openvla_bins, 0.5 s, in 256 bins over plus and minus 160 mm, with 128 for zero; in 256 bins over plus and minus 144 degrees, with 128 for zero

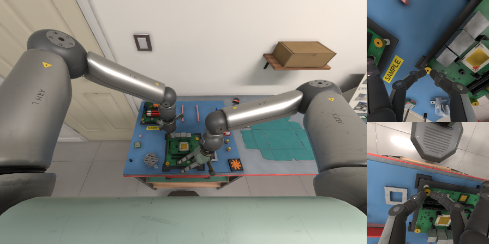R 84 204 623, -8 59 80, -95 20 -25, 6, tips 0 -12 145, 23 103 129, 0 12 147, -23 102 129. L -82 68 717, -7 52 85, 55 73 -40, 5, tips 0 13 145, 23 -102 130, 0 -10 146, -23 -103 129. Base. Head 0 54. Camera 690, 0 -58 -81

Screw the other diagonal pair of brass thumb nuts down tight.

128 128 128 128 106 98 10 128 128 128 128 128 128 128 127 128 128 128 128 127 126 129 128 106 98 10 128 128 128 128 128 128 128 128 128 128 128 128 128 128 128 128 128
